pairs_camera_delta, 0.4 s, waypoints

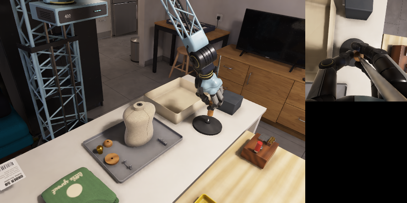R 281 4 1058, 29 66 69, 75 29 -59, 21, tips 0 -18 176, 30 -5 173, 0 27 180, -30 6 174. Camera 717, 4 -83 -55

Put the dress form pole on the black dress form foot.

position x=-1 y=+9 z=+4 rotation rx=+1.6 ry=-0.5 rz=+0.7 grip=-15 thumb thumb_x=+0 thumb_y=+14 thumb_z=-5 index index_x=+0 index_y=+0 index_z=+0 middle middle_x=+0 middle_y=-24 middle_z=-9 ring ring_x=+0 ring_y=+0 ring_z=+0
